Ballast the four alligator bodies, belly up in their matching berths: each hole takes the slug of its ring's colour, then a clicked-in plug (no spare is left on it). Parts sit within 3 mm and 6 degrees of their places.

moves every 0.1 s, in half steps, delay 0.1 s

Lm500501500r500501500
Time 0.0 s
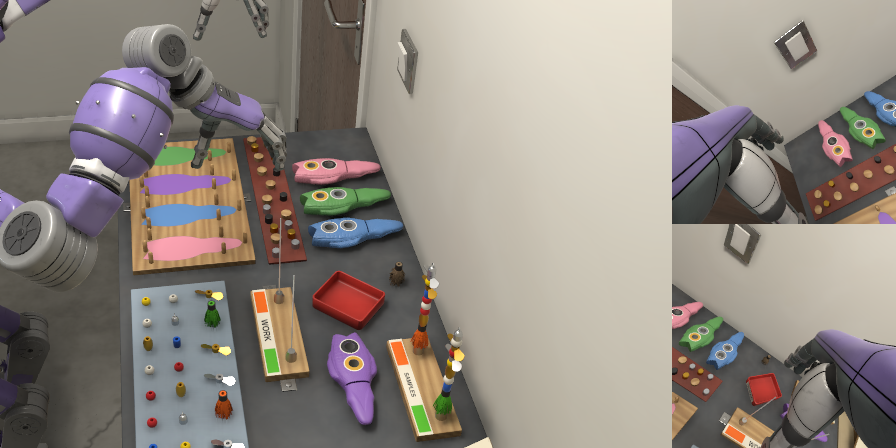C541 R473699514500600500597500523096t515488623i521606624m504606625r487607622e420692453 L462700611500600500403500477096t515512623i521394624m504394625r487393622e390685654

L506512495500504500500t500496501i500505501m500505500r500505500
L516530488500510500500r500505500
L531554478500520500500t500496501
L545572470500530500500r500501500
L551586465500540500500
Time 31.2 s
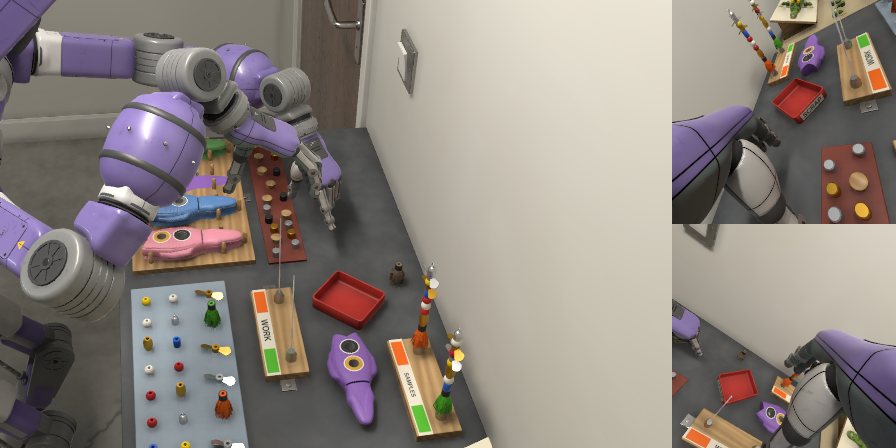C541 R487699496500600500599500516096t515488623i521606624m504606625r487607622e430692438 L505758553500600500438500578071t515512623i515396624m506457574r490460566e431719614

B532503417
B531503420
B530503424
B527503430
B525503436
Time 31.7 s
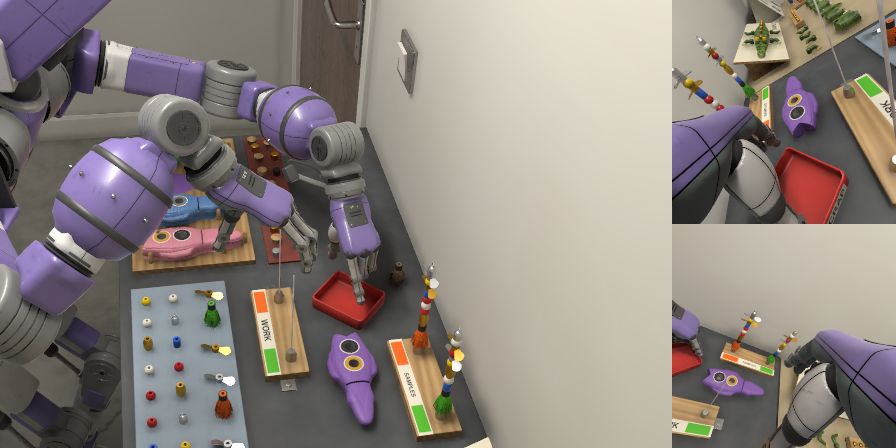C541 R486700461500600500599500488096t515488623i521606624m504606625r487607622e414692422 L519759511500600500462500593070t515512623i515396624m506457574r490460566e465719590

B521502446
B517502456
B513502466
B509502477
B504501489
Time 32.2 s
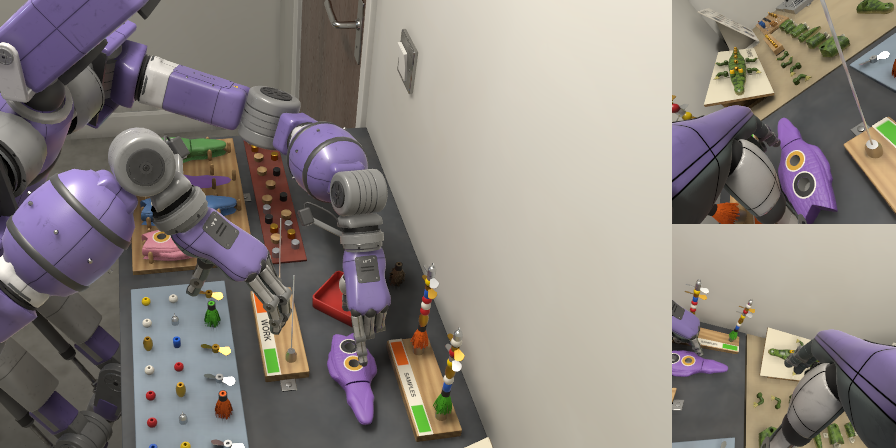C541 R479700439500600500595500470096t515488623i521606624m504606625r487607622e401692414 L521758482500600500480500598070t515512623i515396624m506457574r490460566e483719570

hold
hold
hold
hold
hold
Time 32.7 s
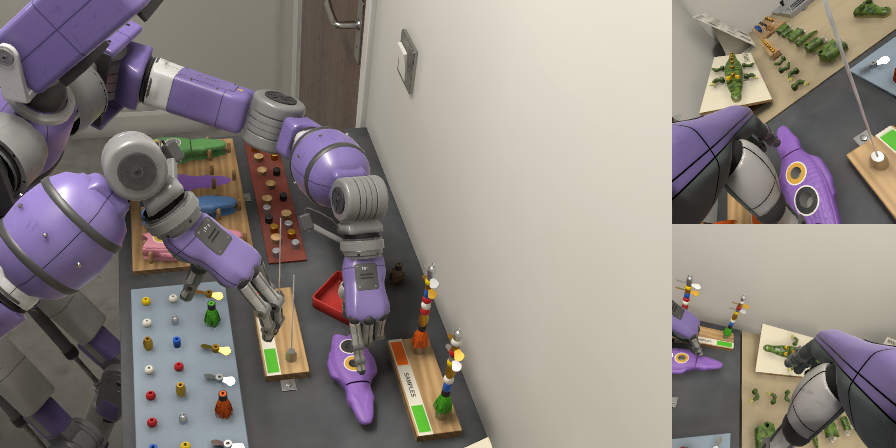C541 R478699438500600500595500468096t515488623i521606624m504606625r487607622e400692414 L521758479500600500482500598070t515512623i515396624m506457574r490460566e485719568

L499510498t500495501i500501500
L498518497t500489501i500507501
L498516497t500485501i500511501
Lt500487500i500508499
Lt500488500
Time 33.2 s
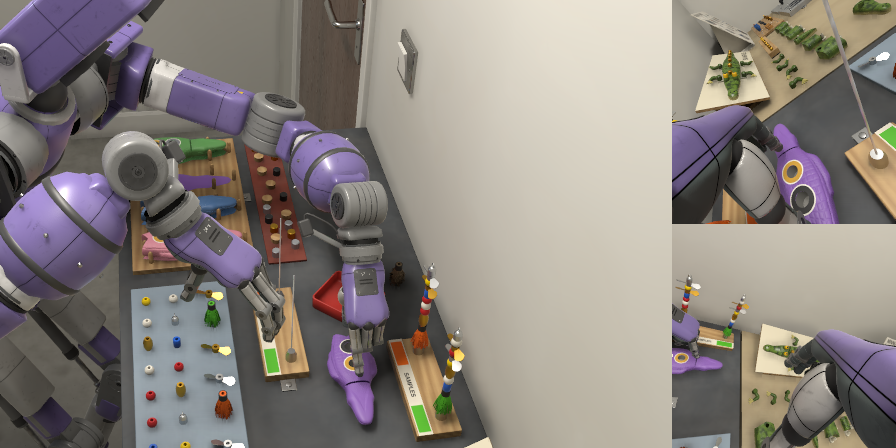C541 R478699438500600500595500468096t515488623i521606624m504606625r487607622e400692414 L521761479500600500482500598055t515501624i515405627m506457574r490460566e484720568

Lt500487500i500507499
Lt500487500i500511500
Lt500489500i500513500
Lt500491500i500512500
Lt500492500i500512500
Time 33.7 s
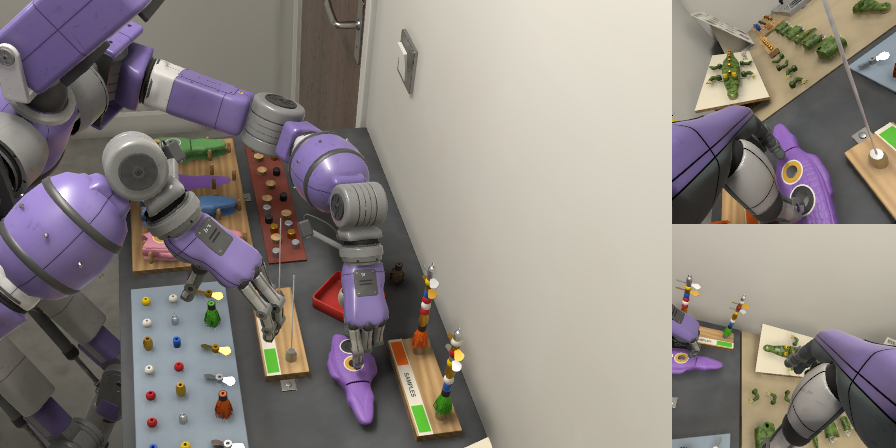C541 R478699438500600500595500468096t515488623i521606624m504606625r487607622e400692414 L520761479500600500482500598028t515482624i515420625m506457574r490460566e484720568

Lt500492500i500512500
Lt500499499i500504499
Lt501491498i501510498m500500498r500500498
Lt500498500i500502500m500499500r501500500
Lt500496499i500504499m501500500r500500499
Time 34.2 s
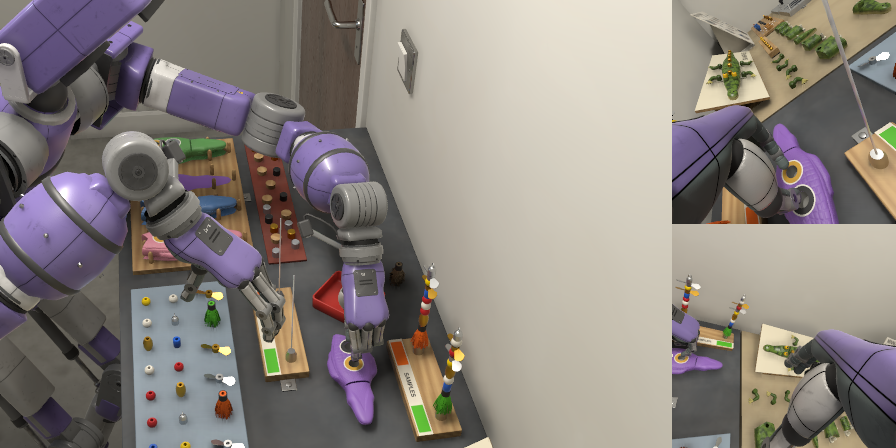C541 R478699438500600500595500468096t515488623i521606624m504606625r487607622e400692414 L520761479500600500482500598012t515472624i516435625m506457574r490460566e484720568

Lt500490497i501511497m500500498r500499498
Lt499500500i499500500m500500501r500500501
L500504500t501495499i501504499m500500499r500500499
L498508501500498500500t500506502i499493502m500500502r500500502
L498514501t500505502r500500501
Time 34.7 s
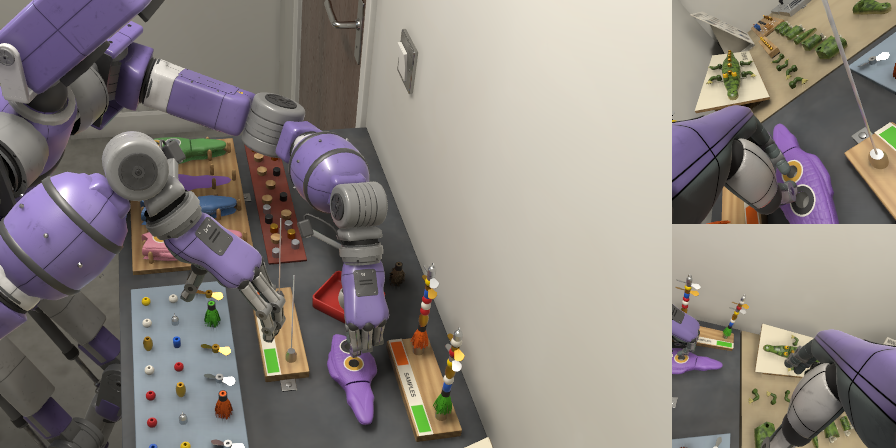C541 R478699438500600500595500468096t515488623i521606624m504606625r487607622e400692414 L520761479500600500482500598002t515466623i516441624m506456573r490460565e484721568

L500518500i499494502
L500518500
L500516500
L500512500
L500508500
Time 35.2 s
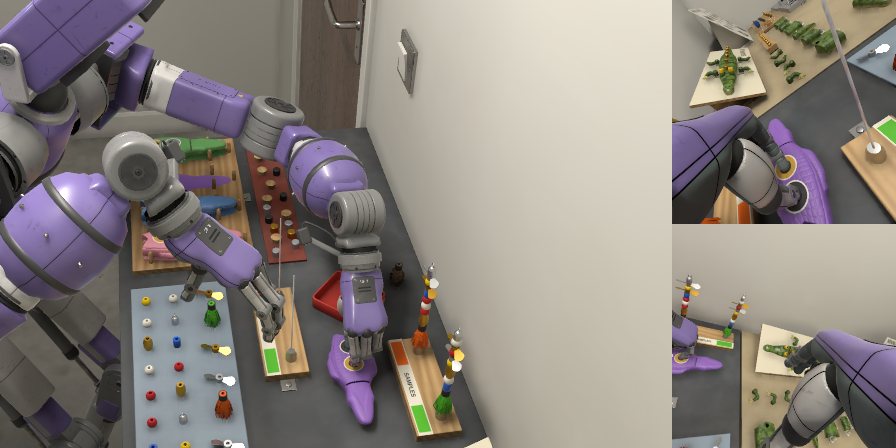C541 R478699438500600500595500468096t515488623i521606624m504606625r487607622e400692414 L520765479500600500481500598010t515471625i515436626m506456574r490460566e484723568

hold
hold
L500502500i499499500
hold
Lt500499500i500502500
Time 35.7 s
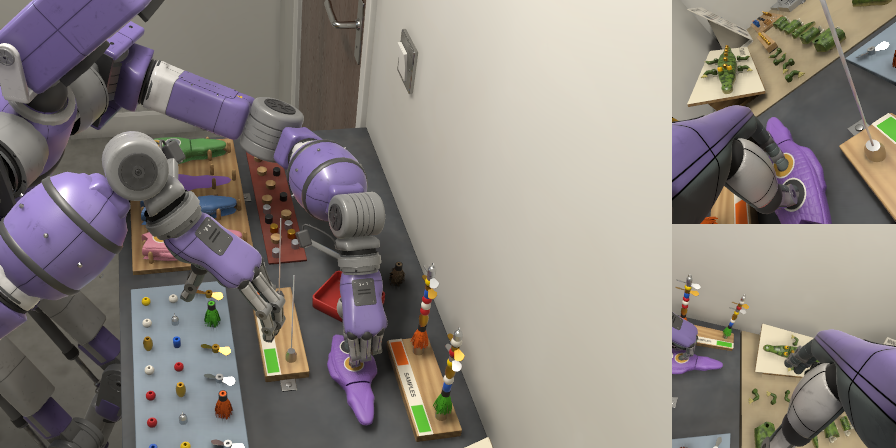C541 R478699438500600500595500468096t515488623i521606624m504606625r487607622e400692414 L520766479500600500481500598009t515470624i515436625m506456574r490460566e484723568

Li501505500
hold
Lt500497499i500502499
Lt501492498i501505498m500500498r500500499
Lt501487497i501509497m500500497r500500497
Lt501486496i502512496m500500497
